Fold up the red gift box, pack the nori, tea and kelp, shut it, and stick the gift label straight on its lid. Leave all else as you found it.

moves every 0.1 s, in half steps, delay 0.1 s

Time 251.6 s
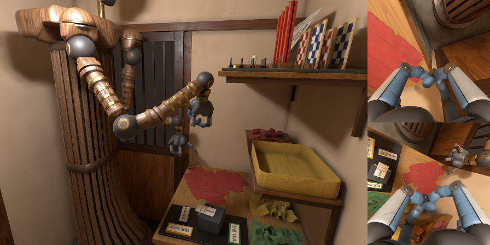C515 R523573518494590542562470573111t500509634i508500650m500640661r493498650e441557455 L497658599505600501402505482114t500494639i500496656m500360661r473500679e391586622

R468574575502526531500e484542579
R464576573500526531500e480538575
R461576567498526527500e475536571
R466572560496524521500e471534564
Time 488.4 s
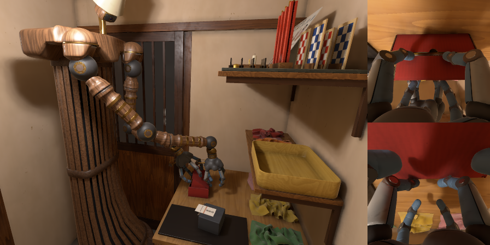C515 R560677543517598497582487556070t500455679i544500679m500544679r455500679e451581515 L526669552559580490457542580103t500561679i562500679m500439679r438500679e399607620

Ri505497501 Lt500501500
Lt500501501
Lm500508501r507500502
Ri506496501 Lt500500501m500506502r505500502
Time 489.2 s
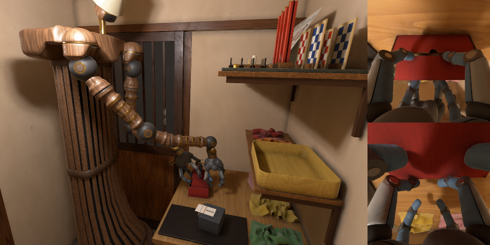C515 R560677543517598497582487555069t500455679i544500679m500544679r455500679e451581515 L525669552557581490456541580094t500562679i562500679m500448681r447500681e400608620

Lm500509499r509500499
hold
hold
hold
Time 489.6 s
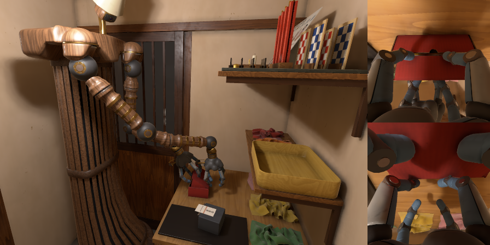C515 R560677543517598497582487555069t500455679i544500679m500544679r455500679e451581515 L525669552557581490456541580084t500562679i562500679m500457680r456500680e400608620

L503500498500500507500
L506502499501500518500
L510504497504500526500
L510506497504502530500m501509498r508500499
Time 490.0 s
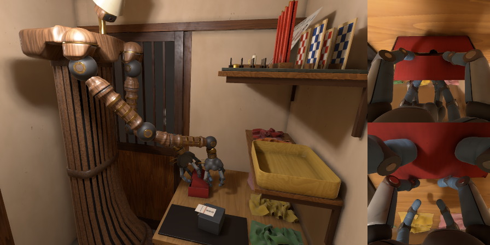C515 R560677543517598497582487555069t500455679i544500679m500544679r455500679e451581515 L526669552552585491454537580084t500562679i562500679m499458680r457500680e403608618

L510506497503502528500m503509499
L506508499504500526500t500498500m507509499r508503499
L503504501503500517500t500498500m507509499r509504499
Ri505497501 Lm506509498r509504499
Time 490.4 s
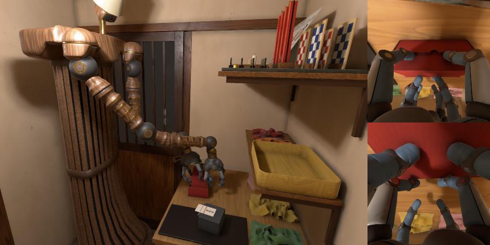C515 R560677543517598497582487556069t500455679i545499679m500544679r455500679e451581515 L528670551534594493447525581082t500564679i562501679m501462680r463500679e415608613

Lm504510497r509503498
Ri505498501
hold
L494504501
L488504503
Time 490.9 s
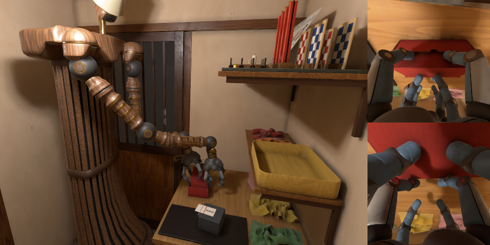C515 R560677543517598497582487556069t500455679i545499679m500544679r455500679e451581514 L528670551533594493447524581079t500564680i563501679m502465679r465501680e417608613

L480504502
Ri504498502 L474504504502500499500
L471504506501500497500m496495501r495498500
Ri500500501 L470510504m493491502r493496500
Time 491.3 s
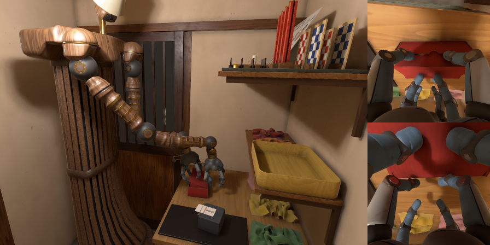C515 R559677543517599497582488556069t500455679i548498679m500544679r455500679e451581514 L525671552533594494447524581073t500563679i561500678m503470678r470502678e414608614

Ri496502499 L472518503499502498500m491491502r493495500
L476522503m494491501r493497500
L480522502501500497500m499496501r497501501
Ri498501499 L487520501m506502500r502507501
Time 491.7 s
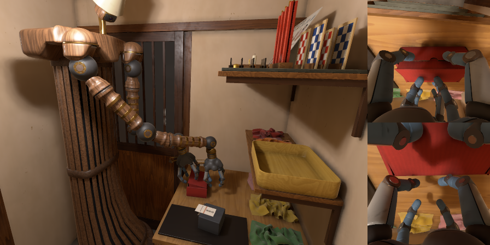C515 R559677543517598497582487556069t500455679i546499680m500544679r455500679e451581515 L520674553534594493448525582082t500562679i560499678m494460680r461495679e408608616

L491520501m509509498r506509501
L494516501m509511497r506510501
L496512500m505508498r507509500
Lm499501500r509507499
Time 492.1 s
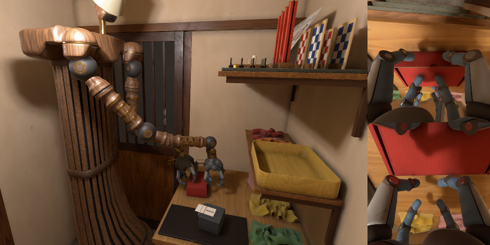C515 R559677543517598497582487556069t500455679i545500679m500544679r455500679e451581515 L518677553536593493448526582076t500562679i560499678m502466678r463501680e407608617

Lm497498501r510506497
Lm497497501r510505496
Lr508504496
L497498499500500500500r507503496
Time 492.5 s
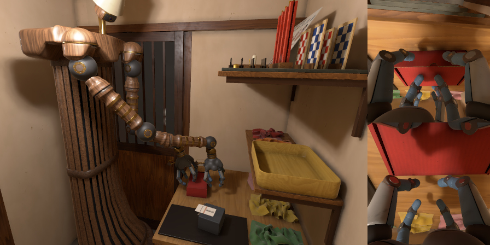C515 R559677543517598497582487556069t500455679i545500679m500544679r455500679e451581515 L519677553537593494449526582075t500562679i560499678m501467678r464501680e407608617

Lm499498501r507502497
Lr501498499
Lm500499500r496497501
Lr495497502
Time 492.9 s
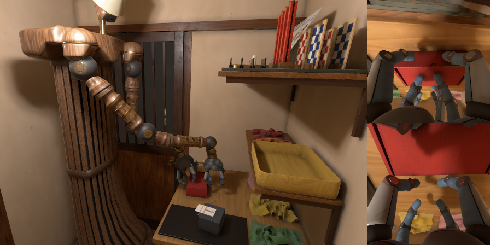C515 R559677543517598497582487556069t500455679i545500679m500544679r455500679e451582515 L519677554537593494449526582076t500562679i560499678m500465679r471503677e406608617

L499500498
L496506498499500503500r497499501
L493508497498500504500
Lm501500501r498500501
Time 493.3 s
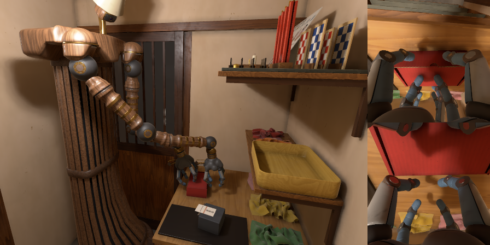C515 R559677543517598497582487556069t500455679i545500679m500544679r455500679e451581515 L519678553537593494449526582076t500562679i560499678m499465678r466500678e407608617

Lm503500501r499500502
Lm504501501
Lm506501501r500500502
L496508498m507501500r500501502
L496512498
L495514499
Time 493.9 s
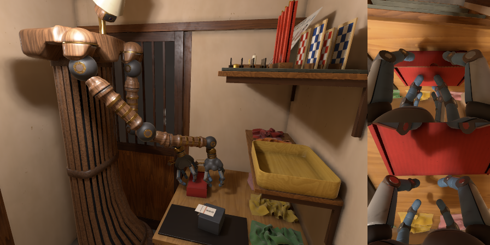C515 R559677543517598497582487556069t500455679i545500679m500544679r455500679e451581515 L519677553537593493448527581076t500562679i560499678m501466679r466500679e407608617

L495516499
L495518499
Lm497499500r497499500
Lm495498499r496498499
Lm494497499r494498499
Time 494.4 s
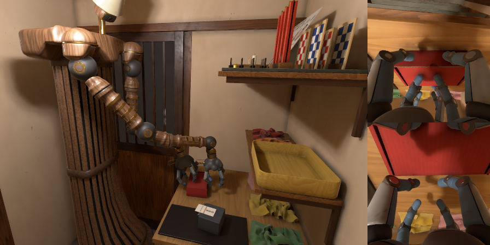C515 R559677543517598497582487556069t500455679i545500679m500544679r455500679e451581515 L519678553537592493448527581076t500562679i560499678m502466679r466501679e406608617

Lm495497500r496498500
Lt500498500i500501501m501491502r492500502
R499488498 L496502500t500492500i494501501m502491502
R501474495 L494488501t500487499i489501500
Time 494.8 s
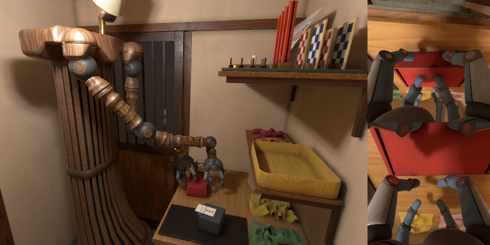C515 R559677543517598497582487556069t500455679i545500679m500544679r455500679e451581515 L518678553537593493449527582077t500561679i560499678m497464677r463500677e406608617

R503456489 L491470517t500487499i488500500r495501501
R503440482 L489452539501500502500t500498499i498500499m501500499r500500499
R495432468 L489448560499502503500t500495498i491500497m500510496r510500496
R486436453 L499452573498502504500t500497500i497500500m500499500r499500500
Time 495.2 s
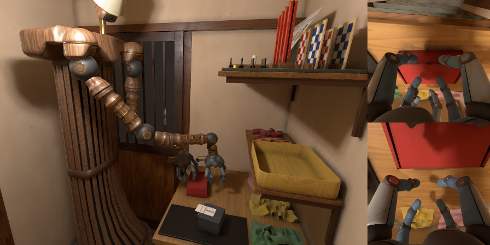C515 R561668541518598497582487556069t500455679i545500679m500544679r455500679e449583512 L517673557535593493448526582072t500548678i550500679m500456679r456500679e404608618

R481442441 L522458576497506507500t500497501
R480446440 L544466574496512512500t500501501i502500501m500495502r495500502
R485456448 L560470574494514513500t500496499i492500498m500507498r507500498
R490470464 L563472574492514514500t500499500i498500500m500499500r499500500
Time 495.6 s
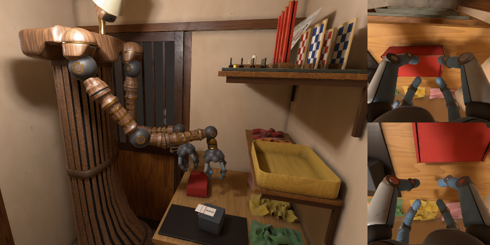C515 R557655530518598497582487556069t500455679i545500679m500544679r455500679e443588506 L521663573530595488452526584070t500546679i547500679m500456678r456500678e403608619

R493484481 L562472573492516514500t500496499i495500499m500504499r504500499
L561474571494518513500t500501501i502500502m500495502r495500502
L558482558494524513500i502500501
L554490544496530512500i502500501m500496501r496500501
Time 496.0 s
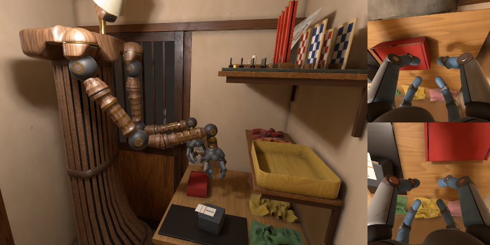C515 R556651525518598497582487556069t500455679i545500679m500544679r455500679e442589504 L535658589518596479460526588064t500543678i543500678m500459678r459500678e420608616

L544496532499528510500
L531500521500520507500
L515498510499512503500
hold
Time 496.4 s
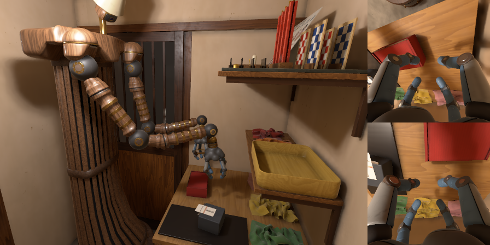C515 R556651525517598497582487556069t500455679i545500679m500544679r455500679e442589504 L545657597506596474476527593070t500545679i545500679m500455679r455500679e437605615

hold
hold
Rt500505500i508500500m500495500r492500500
Rt500511501i514500503m500494501r487500503 L499500498
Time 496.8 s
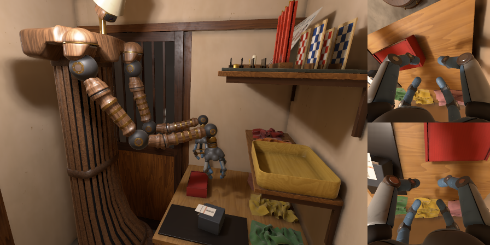C515 R556651525517598497582487556069t500455679i545500679m500544679r455500679e442589504 L545657597505596474478527594070t500545679i545500679m500455679r455500679e438605615

Rt500511501i514500503m500494501r486500503
Rt500507500i514500502m500493500r486500502
Ri511500500m500493499r488500500
Ri510500500r489500500
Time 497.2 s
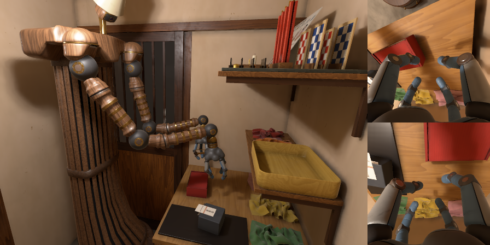C515 R556651525517598497582487556051t500467679i560500682m500538680r441500682e442589504 L546657597505596474478527594070t500545679i545500679m500455679r455500679e438605615

Ri510500499r489500499
Ri510500499r489500499
Ri510500499r490500499
Ri510500499r490500499
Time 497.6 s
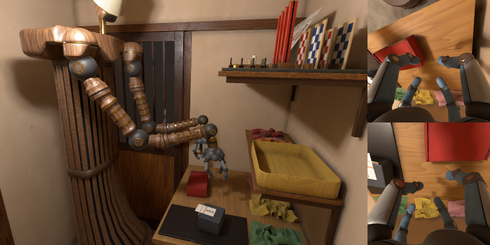C515 R556651525517598497582487556046t500467679i570500681m500533679r429500681e442589504 L545657597505596474478527594070t500545679i545500679m500455679r455500679e438605615

Ri510500498r491500498
hold
hold
R493498497496498498500
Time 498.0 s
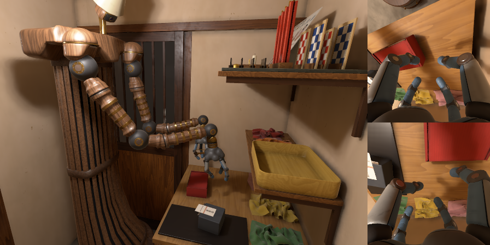C515 R556651525517598497582487556046t500467679i582500680m500533679r417500679e442589504 L545657597505596474478527594070t500545679i545500679m500455679r455500679e438605615

R491500496493494492500
R486502492485490483500
R482502490479486477500
R477504488477484474500
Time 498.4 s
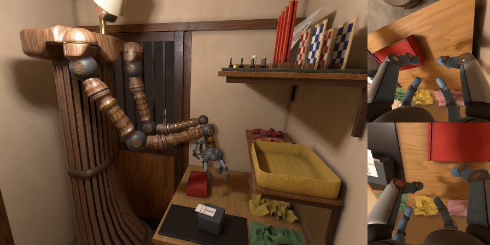C515 R555651524524597492579486560046t500467679i585500679m500533679r415500679e437592504 L546657597505596474478527594070t500545679i545500679m500455679r455500679e438605615

R477506488476484472500
R476508487476486472500
R477506486475484473500
R475504485473484474500
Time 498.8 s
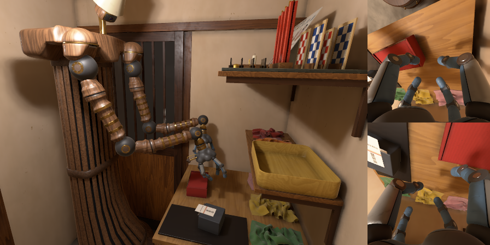C515 R551652521544588480568483572046t500467679i585500679m500533679r415500679e421600503 L545657597505596474478527594070t500545679i545500679m500455679r455500679e438605615

R474502483472484477500
R468500477470484481500
R466496474467484484500
R465494472465484488500
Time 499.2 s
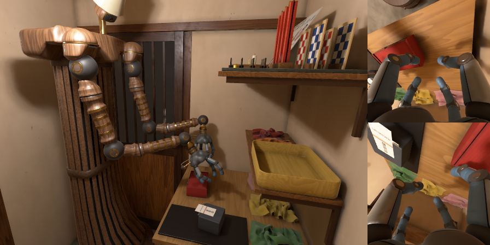C515 R547652517560574470555489583046t500467679i585500679m500533679r415500679e405605503 L545657597505596474478527594070t500545679i545500679m500455679r455500679e438605615

R464494470463486489500
R464496470464486491500
R464496470464486491500
R463498469464486494500
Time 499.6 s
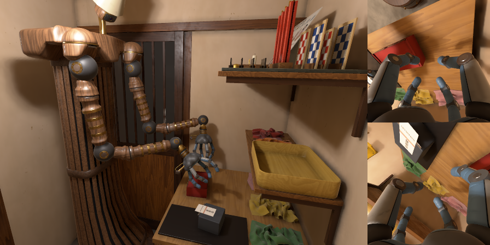C515 R540651512569561461546505589046t500467679i585500679m500533679r415500679e392607504 L545657597505596474478527594070t500545679i545500679m500455679r455500679e438605615

R462502467465486495500
R463506466463486496500
R463510466462488499500
R462512467463490501500
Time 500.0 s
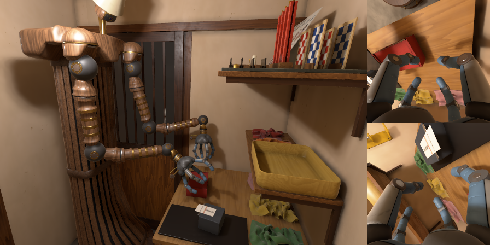C515 R532651504577545454534531588046t500467679i585500679m500533679r415500679e379608505 L545657597505596474478527594070t500545679i545500679m500455679r455500679e438605615

R463510469463488504500
R463510469463488504500
R463512466464490503500
R465516469463490504500
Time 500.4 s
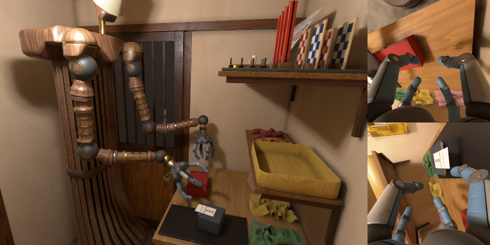C515 R525653497580533450525556579046t500467679i585500679m500533679r415500679e370608505 L545657597505596474478527594070t500545679i545500679m500455679r455500679e438605615

R469520472464488505500
R474524476465488507500
R476528479465488512500
R479528480465488512500
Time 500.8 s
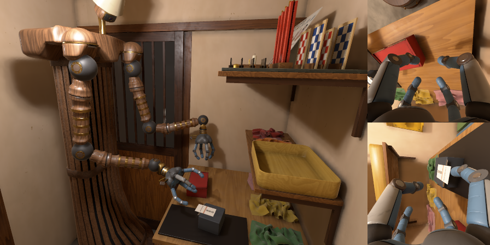C515 R519656491583524450517575564046t500467679i585500679m500533679r415500679e363607505 L545657597505596474478527594070t500545679i545500679m500455679r455500679e438605615

R480530482466488513500
R481530483466488513500
R481528483466488513500
R480528482469488514500
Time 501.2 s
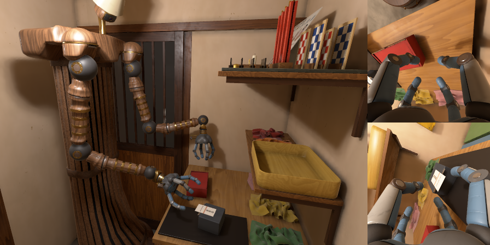C515 R515663487586519452502592540046t500467679i585500679m500533679r415500679e361607503 L545657597505596474478527594070t500545679i545500679m500455679r455500679e438605615

R483526482469486514500
R486520488467488515500
R490512492471490515500
R495504496482494509500
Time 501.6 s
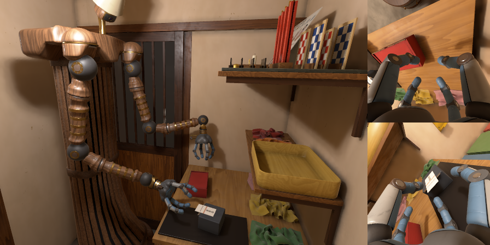C515 R511669484588517456489598515046t500467679i585500679m500533679r415500679e359606502 L545657597505596474478527594070t500545679i545500679m500455679r455500679e438605615

R496500498
R497500499500500500500
hold
hold
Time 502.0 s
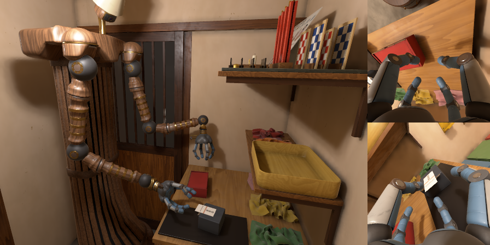C515 R511670483589517458484599507046t500467679i585500679m500533679r415500679e358606502 L545657597505596474478527594070t500545679i545500679m500455679r455500679e438605615

hold
R507502496
R517508490
R526514485
R530516484
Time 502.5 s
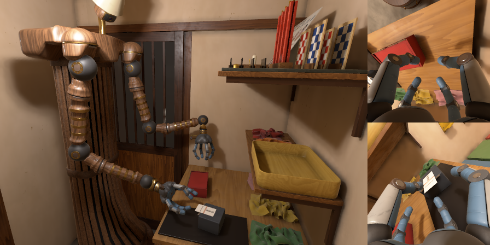C515 R514671482589517457485599507046t500467679i585500679m500533679r415500679e361607502 L545657597505596474478527594070t500545679i545500679m500455679r455500679e438605615

R529512485
R525508487
R522506489
R522504489
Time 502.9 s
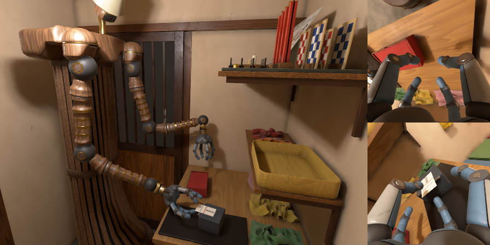C515 R520674479589517457485599507046t500467679i585500679m500533679r415500679e368608501 L545657597505596474478527594070t500545679i545500679m500455679r455500679e438605615

R519504489
R517502490
hold
hold
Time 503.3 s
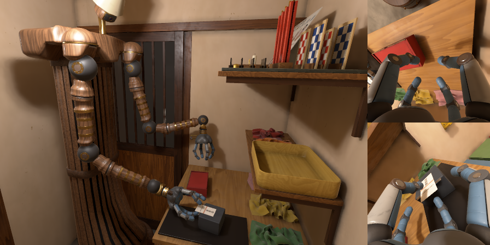C515 R525675477589517457485599507046t500467679i585500679m500533679r415500679e373608501 L545657597505596474478527594070t500545679i545500679m500455679r455500679e438605615

hold
hold
R500498500t500508501m500494500
Rt500510500
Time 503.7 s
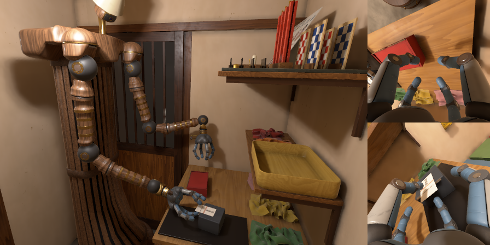C515 R524675477589517457484599507045t500468679i585500679m500533679r415500679e373608501 L545657597505596474478527594070t500545679i545500679m500455679r455500679e438605615

Rt500510500m500494500
Rt500510499m500494500
R497498499t500510499m500494500
Rt500511498m500494500
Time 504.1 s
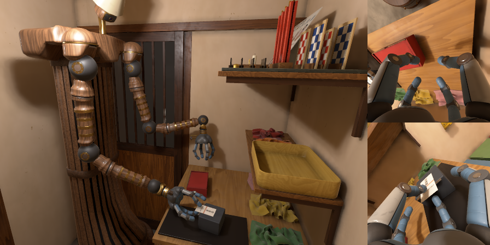C515 R525675477589517457484599507024t500481679i585500679m500525679r415500679e374608501 L545657597505596474478527594070t500545679i545500679m500455679r455500679e438605615

Rt500512496m500494500
Rt500512495m500494499
Rt500511495m500493498
Rt500514493m500492497
